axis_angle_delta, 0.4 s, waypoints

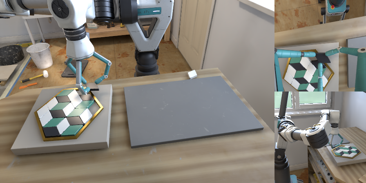R 456 -241 37, 0 1 -100, 58 82 1, 36, tips 0 -23 165, 22 12 166, -22 12 166. Base. Camera 994 -83 458, -77 1 -63, 5 100 -5

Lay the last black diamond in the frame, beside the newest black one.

position: 0.2 -3.7 0.2; rotation: -0.09 0.02 1.00 5.9; gripper: 2.1; thumb: 0.0 0.6 -0.3; index: -1.0 -0.6 -0.5; middle: 1.0 -0.6 -0.5
base: 0.0 0.0 0.0
